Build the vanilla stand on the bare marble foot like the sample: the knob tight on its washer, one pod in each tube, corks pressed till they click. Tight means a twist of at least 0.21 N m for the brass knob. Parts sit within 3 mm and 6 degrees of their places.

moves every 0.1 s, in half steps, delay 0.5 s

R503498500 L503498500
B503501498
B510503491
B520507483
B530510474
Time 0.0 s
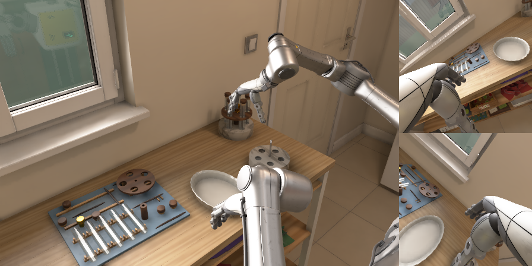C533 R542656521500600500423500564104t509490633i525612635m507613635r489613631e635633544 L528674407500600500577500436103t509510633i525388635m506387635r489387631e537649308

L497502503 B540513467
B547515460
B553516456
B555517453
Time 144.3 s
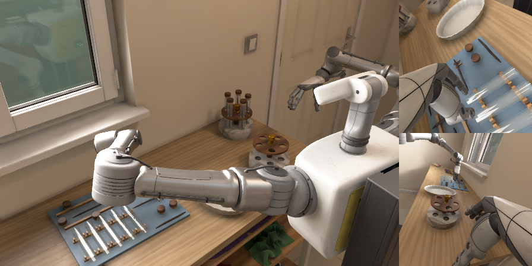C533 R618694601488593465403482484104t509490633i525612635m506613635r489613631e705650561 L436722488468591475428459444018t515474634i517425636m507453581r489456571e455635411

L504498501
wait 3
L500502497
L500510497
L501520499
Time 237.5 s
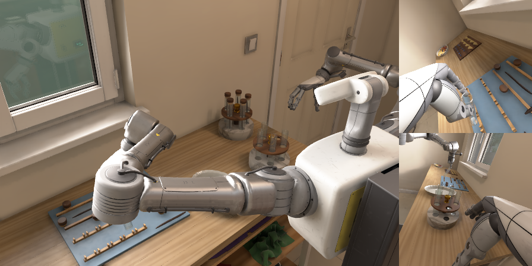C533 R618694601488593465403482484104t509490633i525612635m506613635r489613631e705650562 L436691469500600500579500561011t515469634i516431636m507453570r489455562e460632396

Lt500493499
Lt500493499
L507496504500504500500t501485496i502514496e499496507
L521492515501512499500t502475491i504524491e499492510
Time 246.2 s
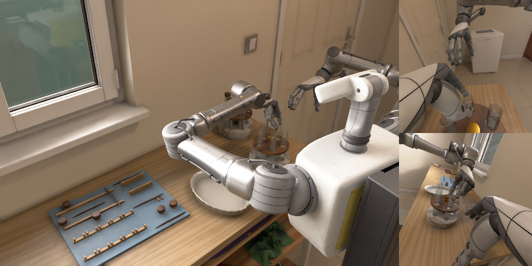C533 R618694602488593465403482484104t509490633i525612635m506613635r489613631e705649561 L582697571542588477447503415009t516467634i516431635m507452568r489453560e486667498

Lt500501500i500499500
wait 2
Lt500501500i500500499
Lt500503500i500498500
Lt499507500i500494500m500501503r500501503
Li500494500m500502506r500501505
Lt499503500i500497500m500501509r500501506
Lm500501508r500501506
L499494496m500500503r500501505
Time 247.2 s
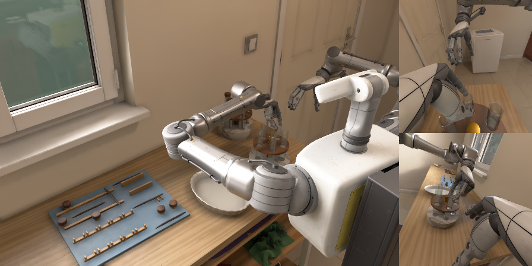C533 R618695602488593465403482484104t509490633i525612635m506613635r489613631e705649561 L582697571542588477447503415014t515470634i516428635m507452568r489453560e487667498

L499490496m500500502r500502504
L500490497m500499502r500501503
hold
Lm500499502
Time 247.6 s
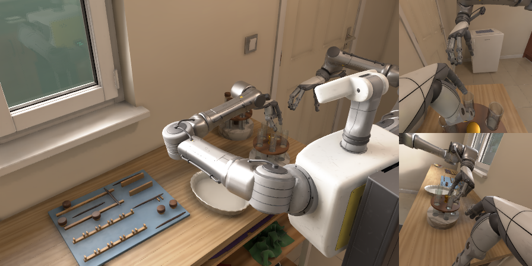C533 R618695602488593465403482484104t509490633i525612635m506613635r489613631e705649561 L582697571542588477447503415021t514475634i516423635m507454575r489455566e487667498

hold
hold
hold
Lt499504501i499495501
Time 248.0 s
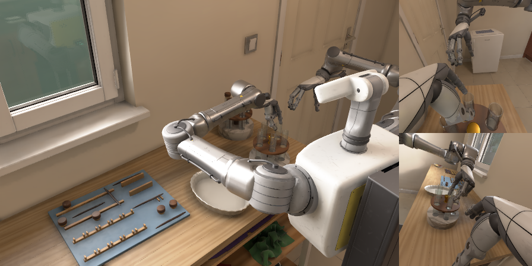C533 R618694602488593465403482484104t509490633i525612635m506613635r489613631e705649561 L582696571542588477447503415021t514475634i516423635m507453579r489456571e487666498

Lt497514502i499484502
Lt496526501i500473501
Lt496529498i501472498
Lt497521497i501482497
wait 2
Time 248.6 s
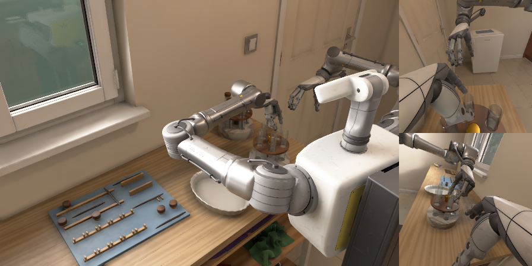C533 R618695602488593465403482484104t509490633i525612635m506613635r489613631e705649561 L582696571542588477447503415035t513484636i515412637m507453580r489456571e487666498

hold
Li500499500
L499494496t501496501i500505501
L493482493500498500500t501492501i500509501
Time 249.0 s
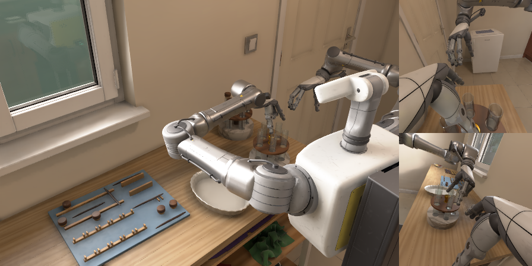C533 R618694602488593465403482484104t509490633i525612635m506613635r489613631e705649561 L582696571542588477447503415072t509509633i516389635m507453580r489456571e487666498

L480472486500496503500t502490501i500511501
L452474469500488506500t502489500i500505499
L422484454499482507500t502490500i500503498
L401498441499476507500t502490497i500504499
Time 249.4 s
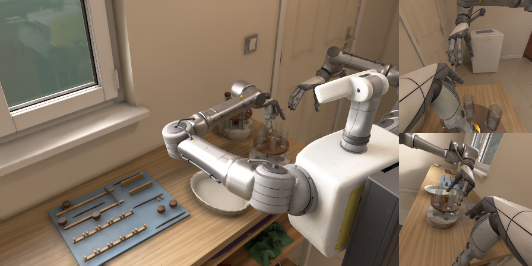C533 R618695602488593465403482484104t509490633i525612635m506613635r489613631e705649561 L582696571542588477447503415072t509509633i516390635m507453580r489456571e486666498

L393508437499474510500t502490493i500507496
L391516434499474513500t503490490i500509493e430486406
L388522434496474513500t503491491i499504501
L385524432496472513500t502491495
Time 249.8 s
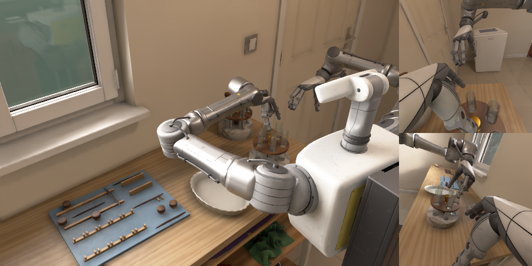C533 R619695602488593465403481484104t509490633i525612635m506613635r489613631e705649561 L573692567541589480454501411052t511496634i516402636m507453580r489456571e479663491

L385520432497472511500t502492498i500500504
L389520433497474511500
L389520436497474511500
L391520437496474513500
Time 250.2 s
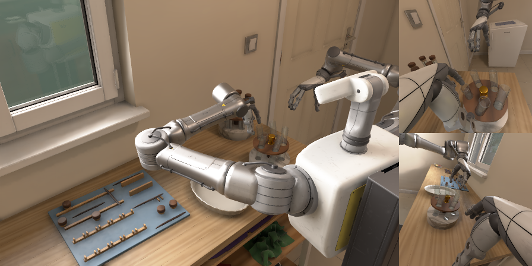C533 R619695602488593465403481484104t509490633i525612635m506613635r489613631e705650561 L552694555537592487471498404038t514482624i516403631m507453580r489456571e464661472

L389520436496474513500
L389520436497472511500
L389520436499472513500t499503502i500501500e494472395
L389520436499474513500t498505504i500510500m500500499r500500499
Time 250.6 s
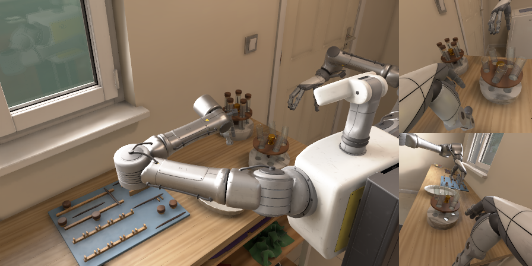C533 R618694602488593465403482484104t509490633i525612635m506613635r489613631e705650561 L525699540531595494493496400030t516474622i516403635m507453580r489456571e455659449

L392520436497474511500t498510503i500502500m500500501r500501500
L391520437497474511500t500504498i500503497
L391520437499472513500t501498496i500503493m500500501r500500501
L391520437499472513500t502492497i500508490
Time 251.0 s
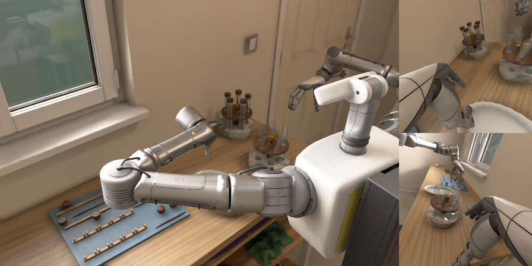C533 R618694602488593465403482484104t509490633i525612635m506613635r489613631e705650561 L505703529525597498511495401030t515475623i516403635m507453580r489456571e452655426

L392520436499472513500i500509491
L395522439497474511500i501509495
L399524443499474510500i501509498
L409528447499478510500t500499500i501510500
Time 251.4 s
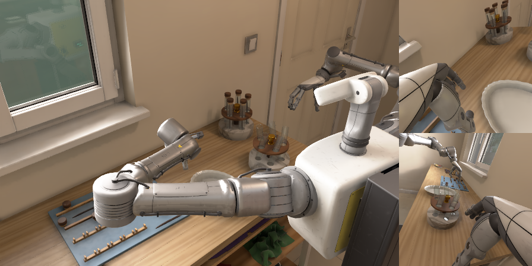C533 R618694602488593465403482484104t509490633i525612635m506613635r489613631e705650561 L482707517518598501530495405033t514481623i516410632m507453581r489457571e454649406

L420534452499480510500t500498500i501511500
L439542462499484507500t501496500i501505500
L456548473500488506500i501505500
L477550486t501496500i500502500
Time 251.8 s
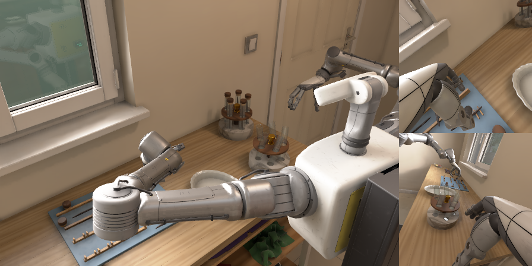C533 R618694601488593465403482484104t509490633i525612635m506613635r489613631e705650561 L460712504510599503547497412021t516475622i517422624m507453581r489457572e458644393

L494546494500498503500t501496500
L500534497t501495500
L501522499t500495499i501507498m500500499r500500499e494512509
L501510499t501488496i503514494m500500496r500500497
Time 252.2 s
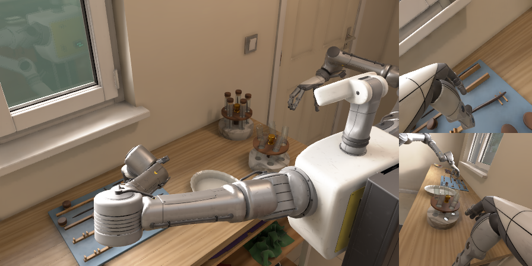C533 R618694601488593465403482484104t509490633i525612635m506613635r489613631e705650561 L446720497505600503558499418013t516471622i518431624m507453581r489457572e460643388

L501502499t500498500i500502500m500500499r500500499
Lt500502501i499494502m500500501r500500501
L501498499
hold
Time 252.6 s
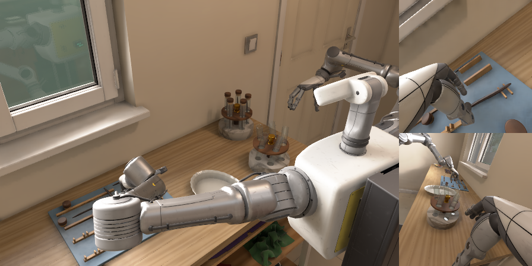C533 R618694601488593465403482484104t509490633i525612635m506613635r489613631e705650562 L445728496504600503558500419006t517466622i518434624m507453580r489456572e459647389

hold
L503498500
hold
L503498500
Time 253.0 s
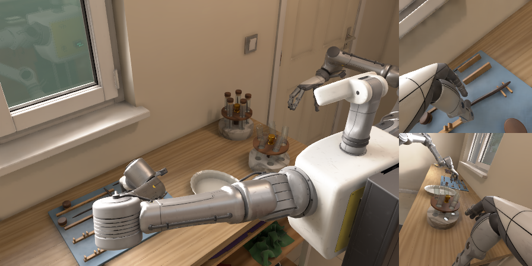C533 R618694601488593465403482484104t509490633i525612635m506613635r489613631e705650561 L445729496504600503558500419004t517464622i519434623m507453580r489456571e459647390

hold
hold
hold
L501506499
L501514499
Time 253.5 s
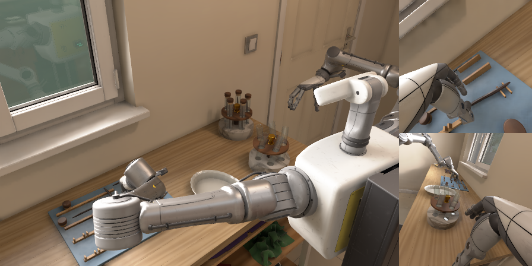C533 R618694601488593465403482484104t509490633i525612635m506613635r489613631e705650561 L445729496504600503558500419005t517465622i519433624m507453580r489456572e459647390

L499526499
L499534499
L500532497
L500520497
L501510499
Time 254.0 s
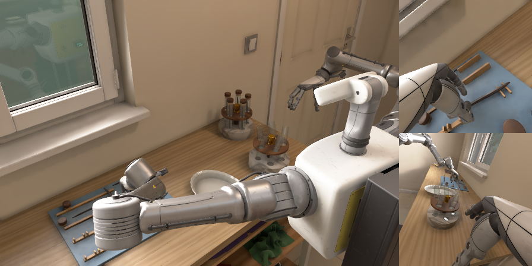C533 R618694601488593465403482484104t509490633i525612635m506613635r489613631e705650561 L445731496504600503558500419005t517465622i519433624m507453580r489456572e458648390

L501502499
hold
hold
hold
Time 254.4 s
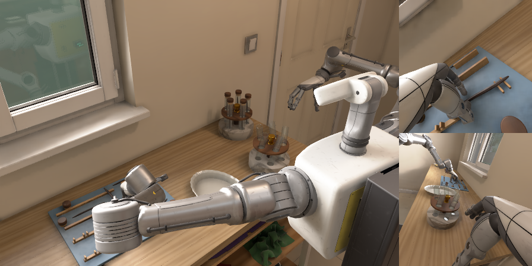C533 R618694601488593465403482484104t509490633i525612635m506613635r489613631e705650561 L445737496504600503558500419005t517465622i519433624m507453580r489456572e458652391

Lt500499500i500502500
Lt500496500i500505500
hold
Lt500496500i500505500
Lt501496500i501505500
Lt501496500i501505500
Lt501496501i501505500
